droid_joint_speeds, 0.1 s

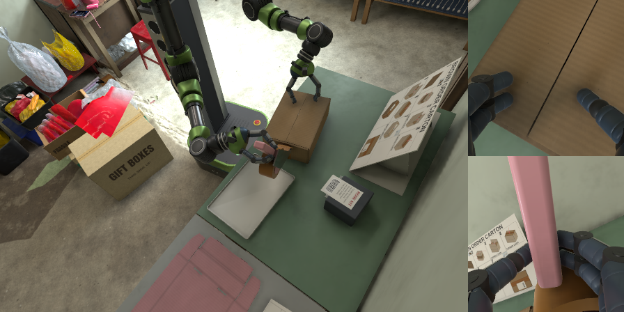R joints 48 5 82 107 -87 19, 576 -450 246, 100 5 -2, 3 -87 -49, 15, tips 0 -16 144, 12 16 145, -12 17 146. L joints -22 18 79 48 -99 41, 551 -104 124, 32 -49 -81, -89 -44 -8, 64, tips 0 40 145, 12 -41 147, -12 -41 146. Torso joints 666. Base. Camera 824 -874 1007, -38 40 -84, 86 48 -16

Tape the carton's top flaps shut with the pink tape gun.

[-0.10, -0.14, 0.45, -0.32, 0.05, -0.05, 1.00, 0.000, 0.000, 0.000, 0.000, 0.000, 0.000, 0.000, 0.000, 0.000, 0.00, 0.00, 0.00, 0.00, 0.00, 0.00, 0.48, 0.000, 0.000, 0.000, 0.000, 0.000, 0.000, 0.000, 0.000, 0.000, 0.000, 0.000, 0.000, 0.00]
